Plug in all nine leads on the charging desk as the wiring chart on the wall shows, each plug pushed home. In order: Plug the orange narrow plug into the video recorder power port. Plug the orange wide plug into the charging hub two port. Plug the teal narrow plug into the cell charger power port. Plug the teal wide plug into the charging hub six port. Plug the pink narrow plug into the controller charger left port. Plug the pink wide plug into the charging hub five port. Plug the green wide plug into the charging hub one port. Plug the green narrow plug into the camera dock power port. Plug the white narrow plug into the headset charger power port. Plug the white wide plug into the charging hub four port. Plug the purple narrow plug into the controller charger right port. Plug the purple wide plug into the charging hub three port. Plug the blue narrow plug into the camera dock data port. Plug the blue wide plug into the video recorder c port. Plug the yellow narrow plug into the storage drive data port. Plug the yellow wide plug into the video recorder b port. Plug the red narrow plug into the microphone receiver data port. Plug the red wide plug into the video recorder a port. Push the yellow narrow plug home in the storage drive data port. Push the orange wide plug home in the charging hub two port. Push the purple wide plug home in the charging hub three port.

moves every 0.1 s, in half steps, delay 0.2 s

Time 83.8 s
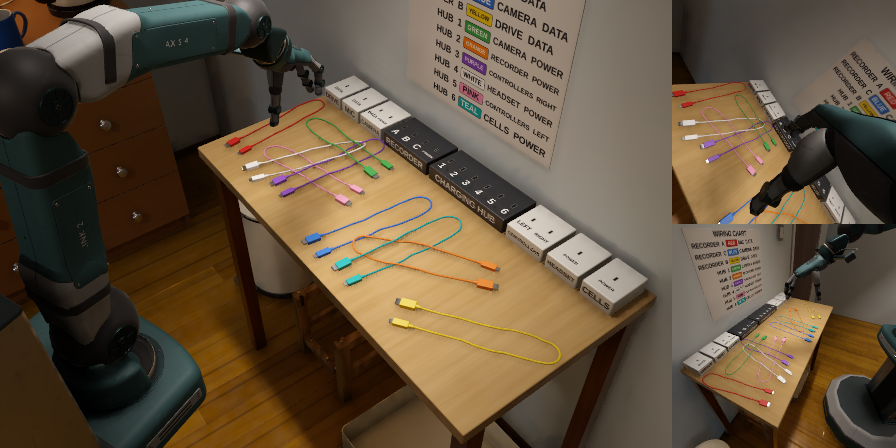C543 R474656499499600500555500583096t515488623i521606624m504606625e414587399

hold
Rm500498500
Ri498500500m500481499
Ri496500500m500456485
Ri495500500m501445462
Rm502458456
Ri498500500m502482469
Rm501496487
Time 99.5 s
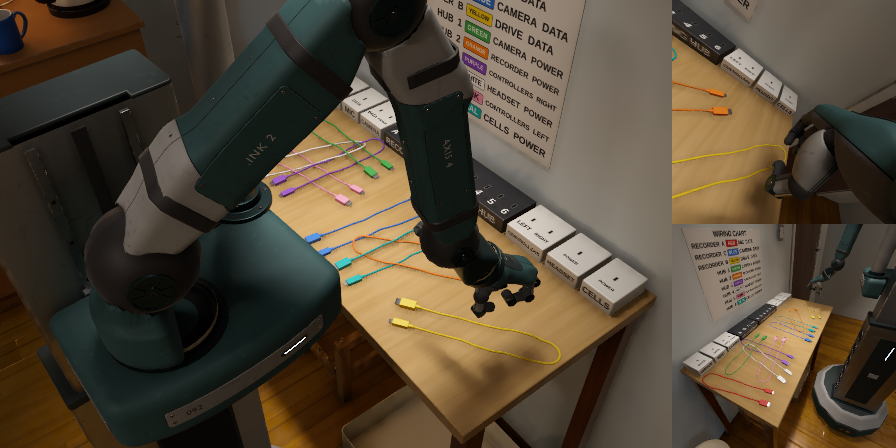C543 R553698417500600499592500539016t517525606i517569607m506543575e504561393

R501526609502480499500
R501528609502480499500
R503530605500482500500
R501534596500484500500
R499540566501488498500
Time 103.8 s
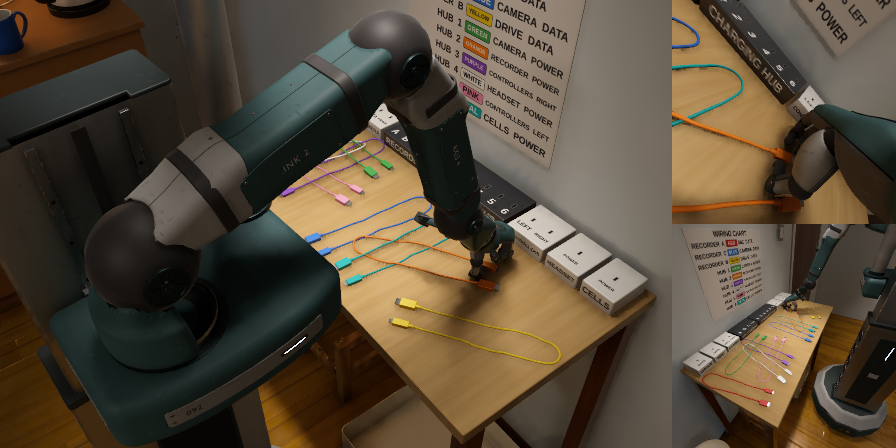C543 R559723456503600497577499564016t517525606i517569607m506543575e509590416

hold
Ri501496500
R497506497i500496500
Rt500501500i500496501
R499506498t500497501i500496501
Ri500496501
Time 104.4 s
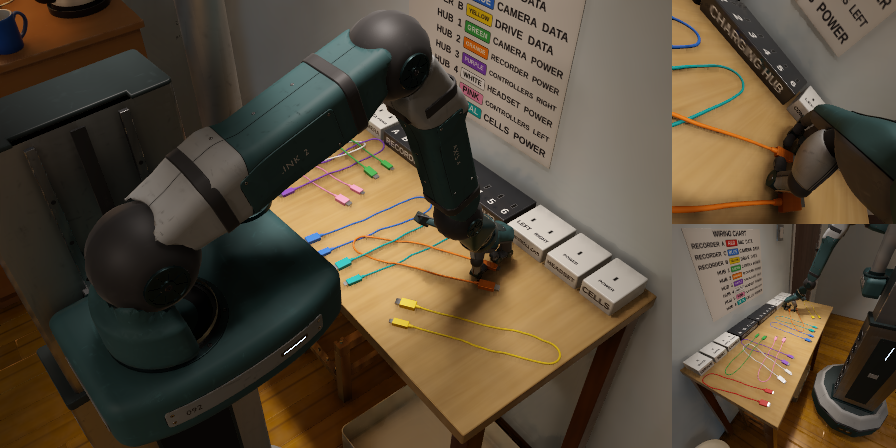C543 R559723456503600497577499564008t517530606i518563607m506543575e509590416

Ri500496501
Ri501496501
Rt500498500i501496501
Ri501496501
Ri500496501
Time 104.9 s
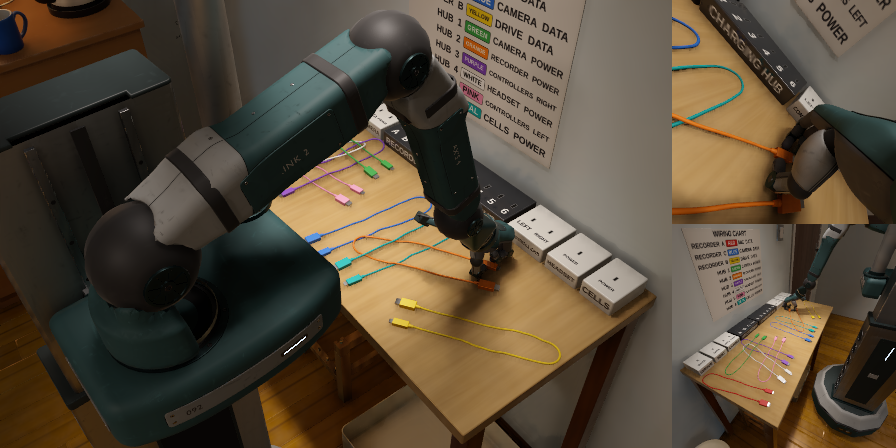C543 R559723457503600497577499564008t517527606i519558607m506543575e509590416

Ri500496500
Rt500502500i500499500m500500499
Rt500505499i500498499m500500498
Rt500507498i500496498m500500497
Rm500500497
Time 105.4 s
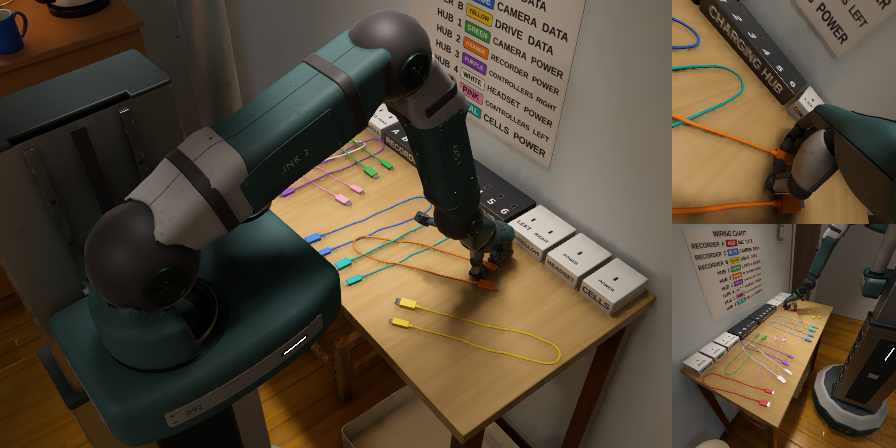C543 R559723457503600497577499564006t517528606i519555607m506543574e509590416

Rt500504499i501495499m500500497
Ri501494498m500500497
Rm500500497
Rm500500497
hold
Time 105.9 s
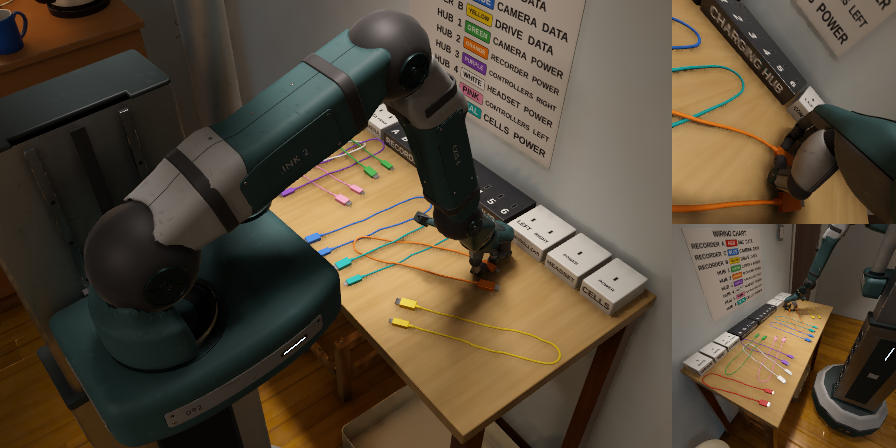C543 R559723456503600497577499564003t518532606i519556607m506544569e509590416

Rm500500497
hold
Rm500500497
hold
hold
Rt500506496i502490494m500501500
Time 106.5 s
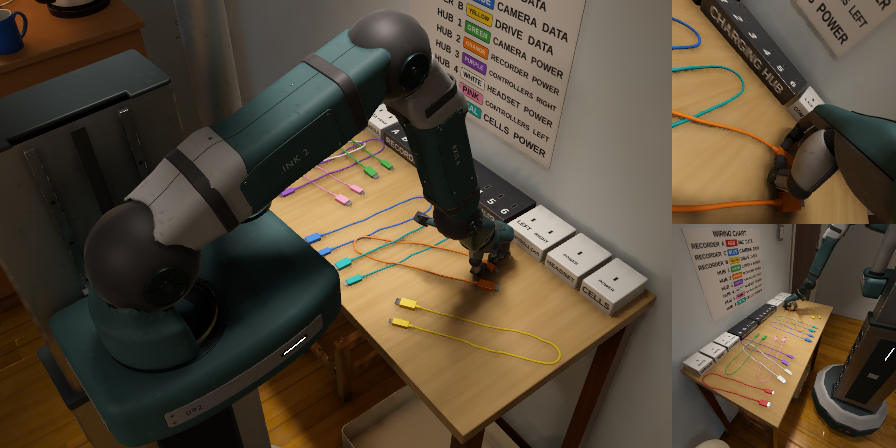C543 R559723456503600497577499564003t518532606i519556607m506544564e509590416

R499506498t500512493i503485491
R499500498t501513493i504484490m500501500
R499494498498498501500t500512494m500501499
R501486498489488503500t500511494i504483489
R502480501480478503500i504483488
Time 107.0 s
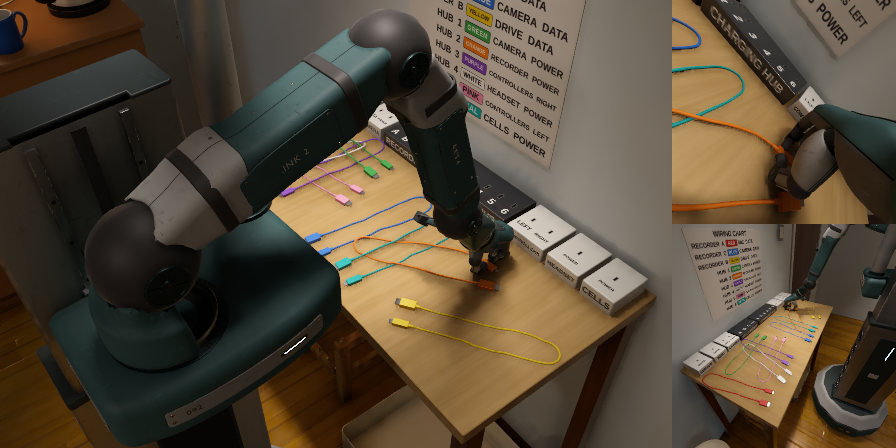C543 R559722456503600496577500564001t519534605i519556608m506545564e509589416

R501478502476472503500
R499480502476470503500
R500480500476470503500
R500480500478470504500
R499482502479470506500
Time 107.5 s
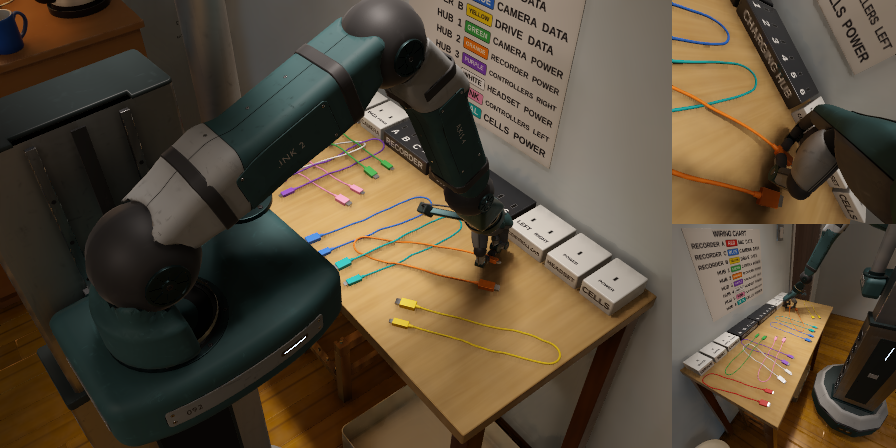C543 R559717456504597477559517579001t519534606i519556608m506545563e507585416

R499482502479470506500
R499480502479470506500
R499480502481468507500
R499480502481468507500
R500482500483468508500
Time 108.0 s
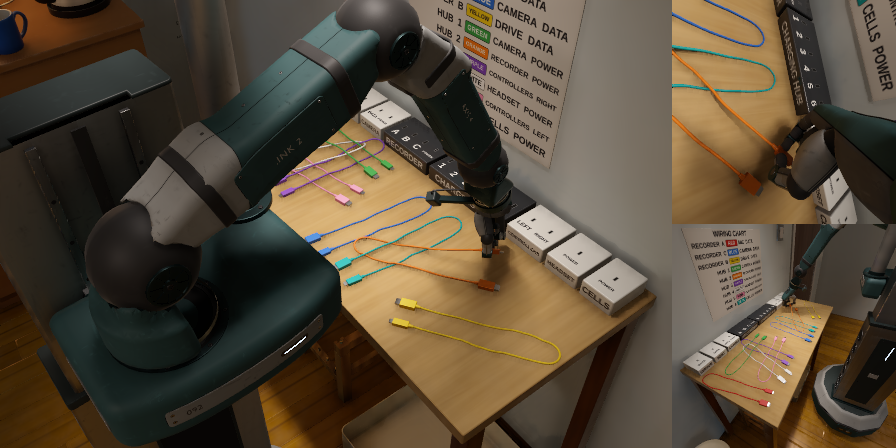C543 R559712455508591460533535588001t519534606i519556608m506545563e505584416

R500482500483468508500
R500482500483468508500
R500484500485468510500
R499484498485468510500
R499486498486468511500t499510495i504482487
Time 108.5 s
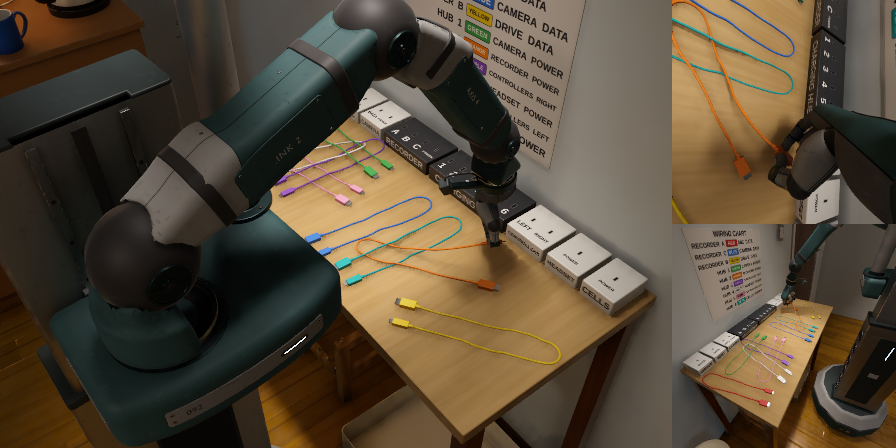C543 R559707455516585450503550586001t519534606i519556608m506545563e505585418

R497486497486468511500
R497488497486466511500
R497488495488466513500
R497488495488468513500
R495488494490468514500
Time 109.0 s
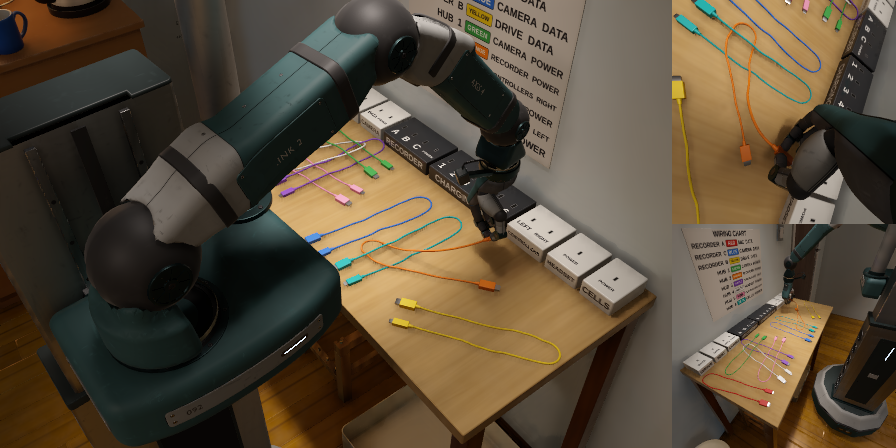C543 R559703454524580446472559576001t519534606i519556608m506545563e505587419

R493490494490466514500
R494492492492468514500
R495492490492468514500
R495494490491468516500
R493494490492468519500
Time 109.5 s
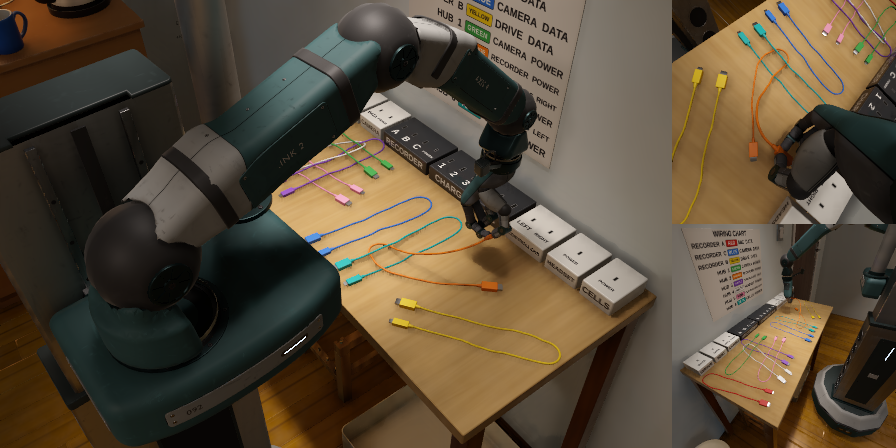C543 R558701452531579447444560557001t519534606i519556608m506545563e506590420

R493496490493468517500
R491496487495468517500
R491498487494468519500
R491500487496470520500
R492500485496470520500t498510495i504482486
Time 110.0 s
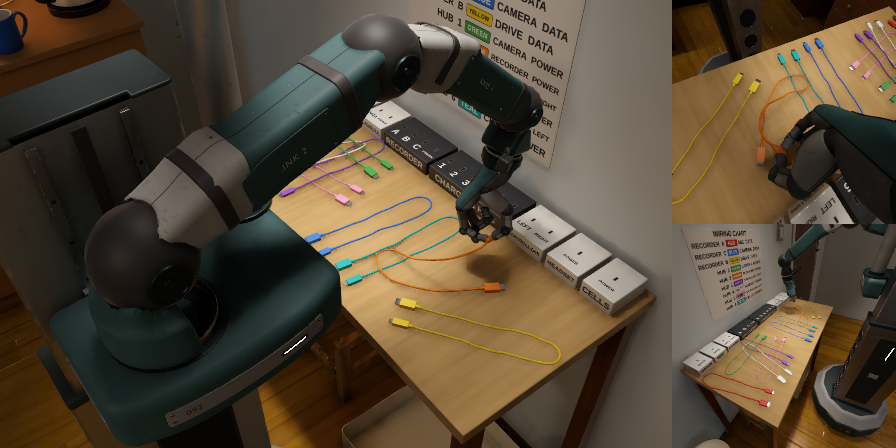C543 R556700449533582452421551533001t519534606i519556608m506545563e507594420

R489500482498470522500
R489502482498470522500
R488502484500470523500
R490502485500472523500
R489502482501472523500
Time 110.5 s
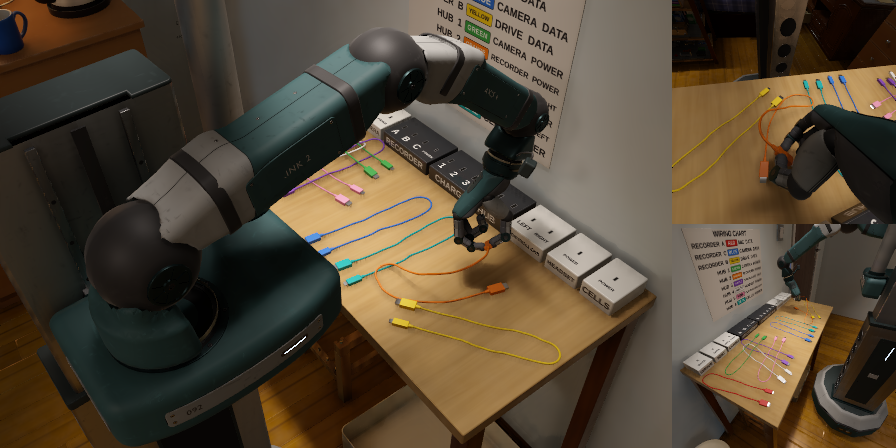C543 R553700445528587460406534508001t518534606i519556608m506545563e508598420

R489502480503472526500
R491500483503474526500
R491502483503474526500
R489502482505474526500
R490502485505478524500
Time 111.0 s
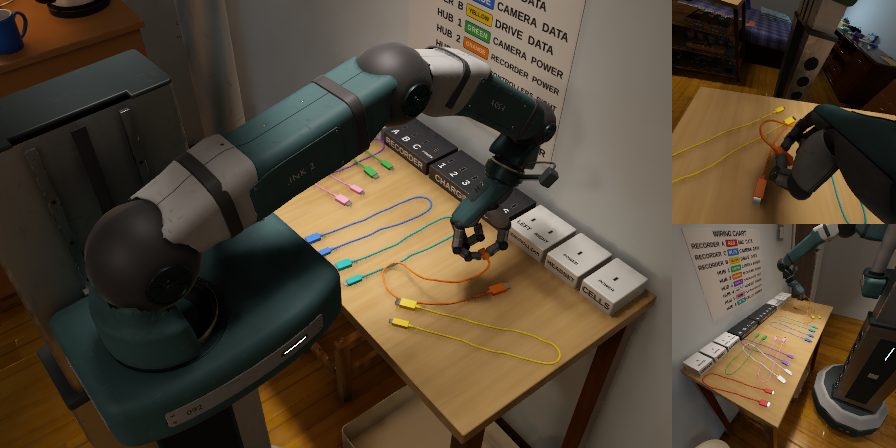C543 R550701440516593468402511483001t518534606i519556608m506545563e510602419

R493502490504486516500
hold
hold
hold
hold
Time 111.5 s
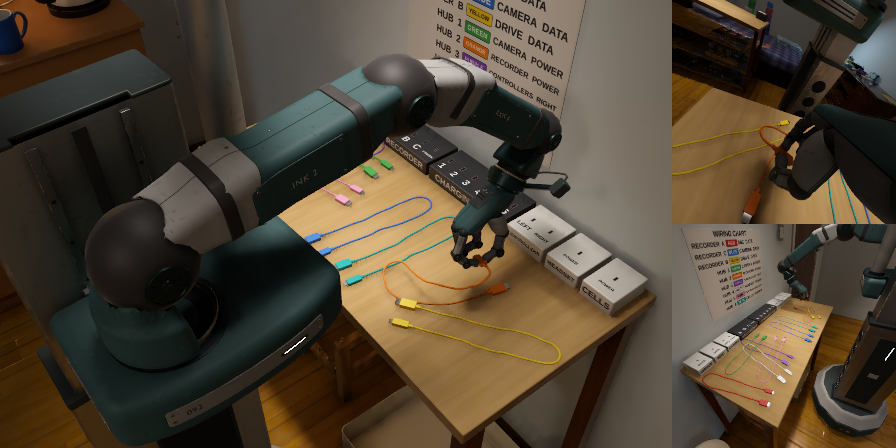C543 R549701438508596472404500473001t518534606i519556608m506545563e511605419

B500500495
B500500483
B500500473
B500500476
B499500488
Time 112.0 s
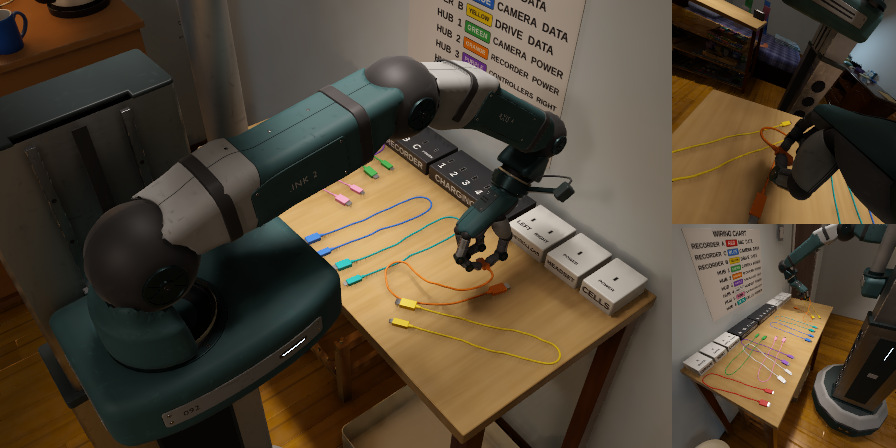C543 R551701434507596472403500477001t518534606i519556608m506545563e512605415

Rt499509496i504482485 B493500498
B482500501
B471500501
B461500501
B452500500
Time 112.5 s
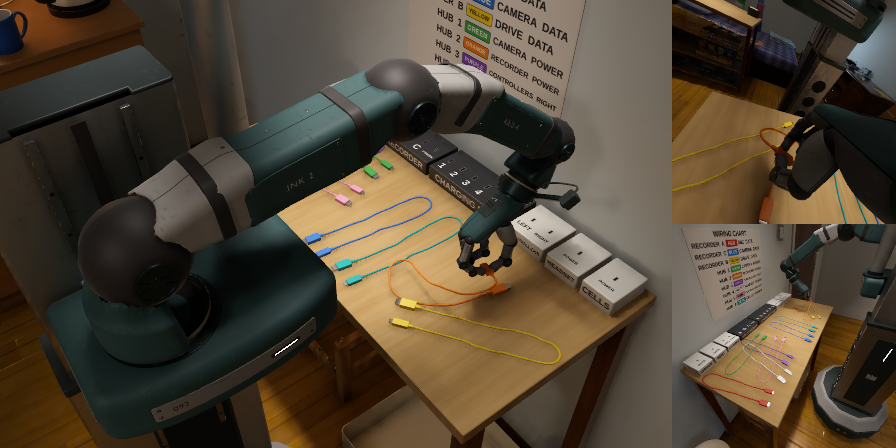C543 R549701436506596472402500479002t517534606i519556608m506545563e509605419

B444500500
B438500500
B434500500
Ri504481484 B433500500
B433500500
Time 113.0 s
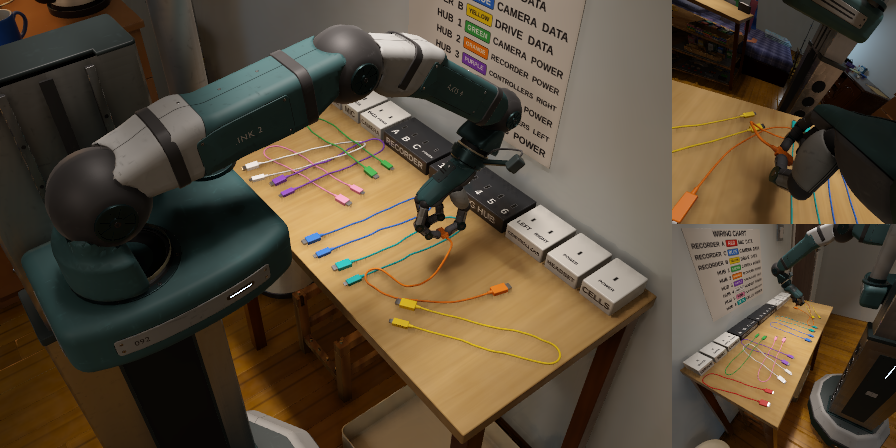C543 R531701462506596472402500479002t517534606i519556608m506545563e492605445

B434500500
B437500500
B443500500
B450500500
B460500500
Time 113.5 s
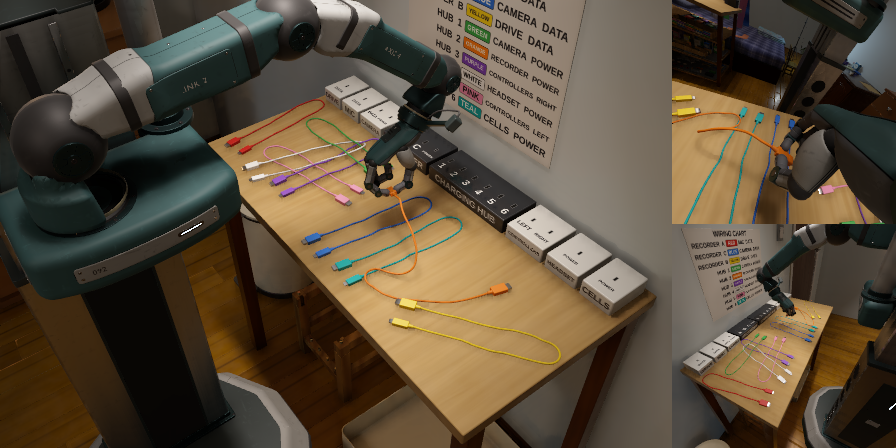C543 R512701490507596472402500479002t517534606i519555608m506545563e473605473

R500500498 B470500500
B480500500
B491500500
hold
hold
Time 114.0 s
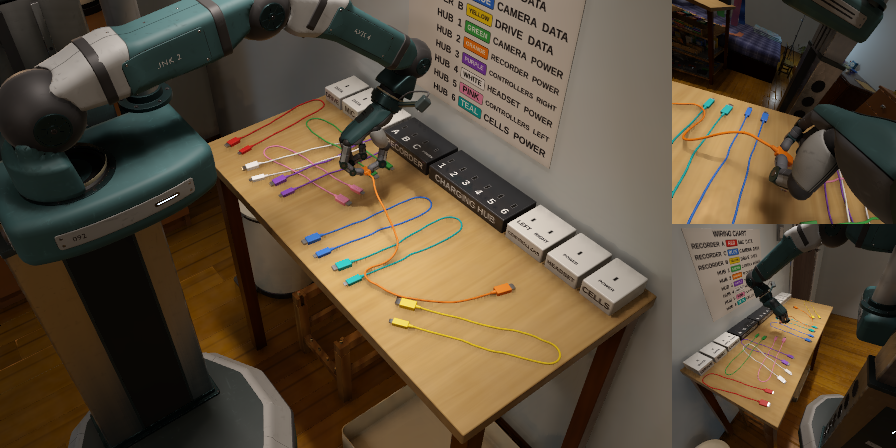C543 R504701502507596471402500479002t517534606i519555608m506545563e465605485

hold
hold
hold
hold
hold
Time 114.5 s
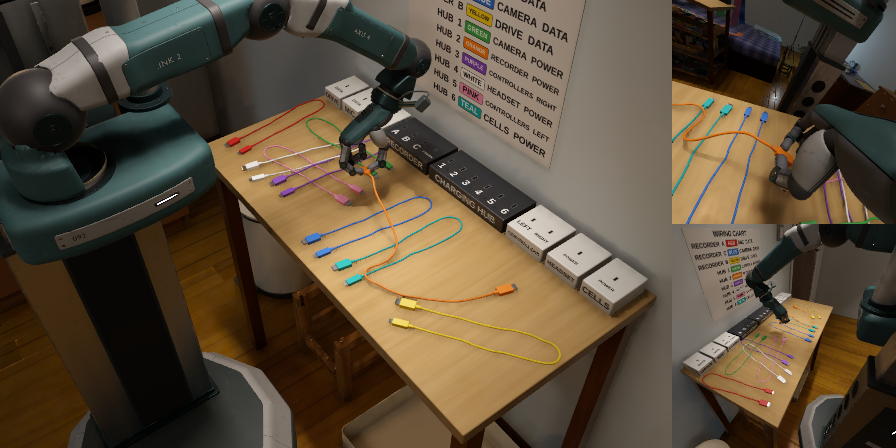C543 R504701502507596472402500479002t517534606i519555608m506545563e465605485

R509506488500504500500
R521516472500508500500
R534530457500512500500
R540544450500514500500
R532564458500512500500
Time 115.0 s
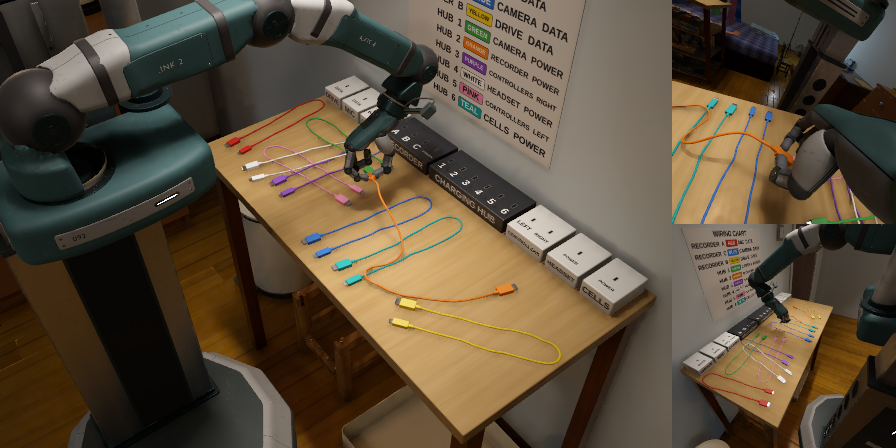C543 R508705496505596471401500484002t517534606i519555608m506545563e468609481

R518574475500508500500
R506564491
R500548500
R499530504
R499520504
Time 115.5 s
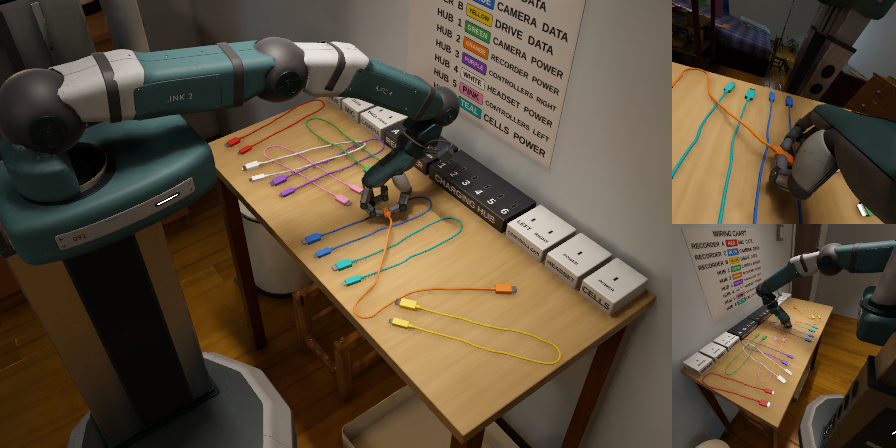C543 R513721490502596471400500490002t517534606i519555608m506545563e470630476

R500512502
hold
hold
R498502502t500505498i502490493
R500498502t500500501i500499500
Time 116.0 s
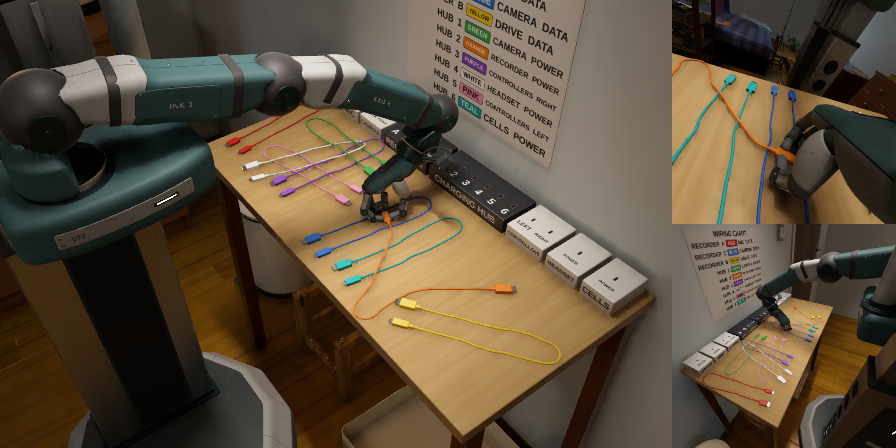C543 R513723490503596471400500490002t517533607i519555607m506545563e469633476

Rt500498500i500502500
R498498502t500496500i500504500
R498488502t499489499i499512499m500499503
R502474502t499490500i498514499m500498507
R514460503t500496499i499509500m500498507
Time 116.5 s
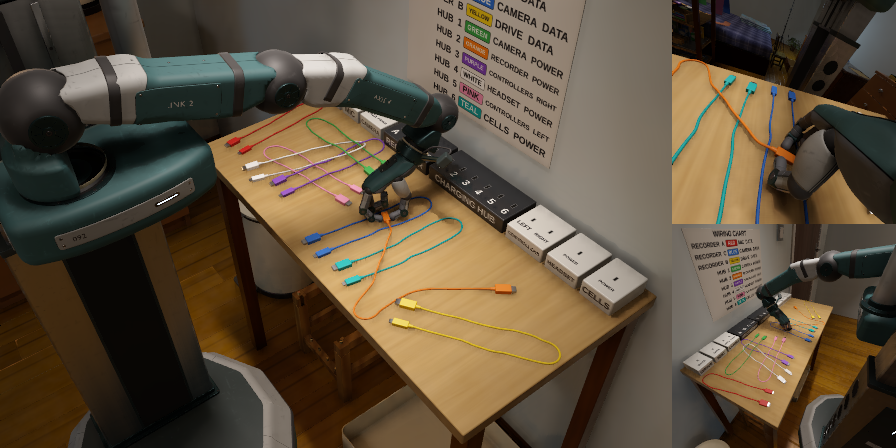C543 R513722490503596471400500490010t517528607i518561608m506545564e470631476

R524456503i499503500m500500507
R518470500t501502500m500500505
R506488499i500499500
Rt500501500
hold
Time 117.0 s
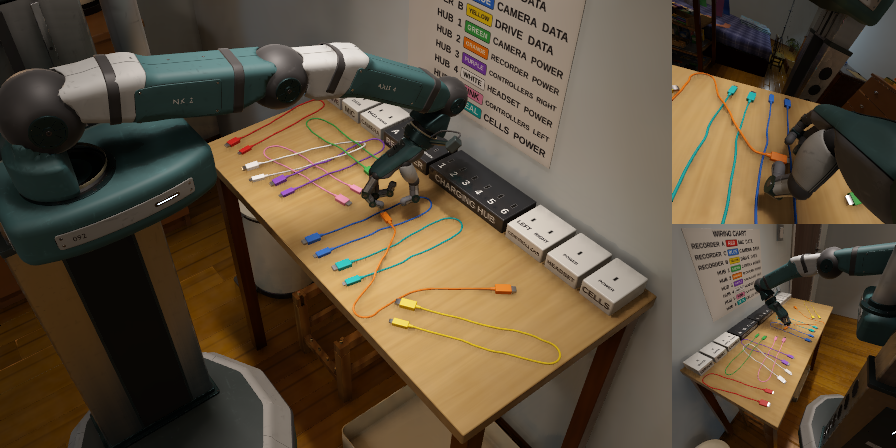C543 R517714491503596471400500490018t517524607i517570607m506543573e470629475

R500500500498502498500t500505500i500496501
R498502500494510490500
R498502500490520481500t500502499i500498499
R498500500489526475500t501506498i501494497m500500498
R498500498491528475500t500498499i500498499m500500501
